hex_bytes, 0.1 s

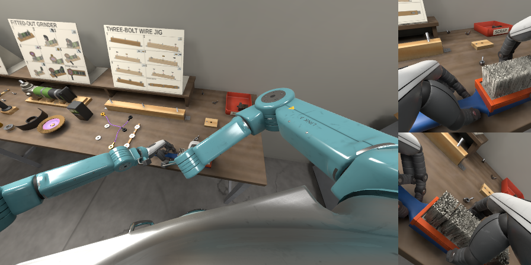R -22 551 255, -1 100 0, 19 1 98, 51, tips 15 15 124, 22 81 125, 4 81 126. L -121 571 275, 61 79 -10, -18 1 -98, 11, tips 17 -27 124, 16 -63 125, 7 -45 62. Base. Head -13 54. Camera 584, 0 81 58, 100 0 0

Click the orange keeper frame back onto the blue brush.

7FB8028068008008009E67EB73C85380187E8267FF8498138108037EB800800800FFF7F48AA8607E075F86D800800800800800800800800
